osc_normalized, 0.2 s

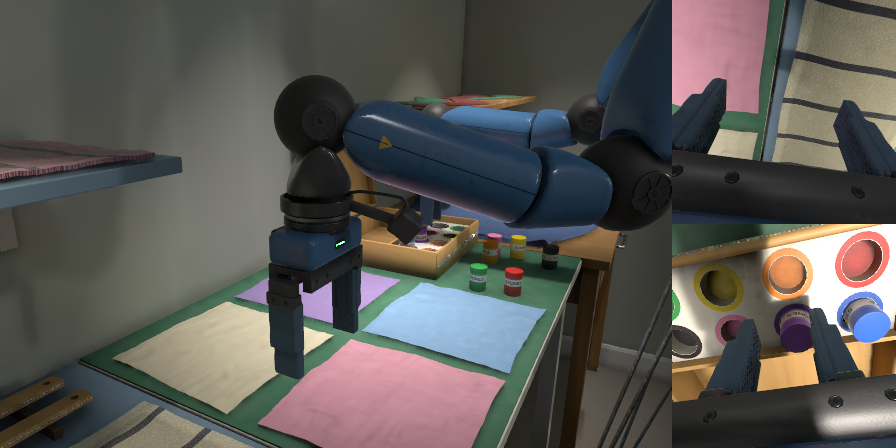R 573 -238 105, 1 0 -100, 0 100 0, 44. L 412 485 166, 0 0 -100, 0 100 0, 94. Base. Camera 145 886 426, 50 -82 -27, -85 -52 -1

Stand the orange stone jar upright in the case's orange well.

[-0.192, -0.076, 0.023, 0.000, 0.011, 0.001, 0.07, 0.000, 0.000, 0.000, 0.000, 0.000, 0.000, -1.00, 0.000, 0.000, 0.000]
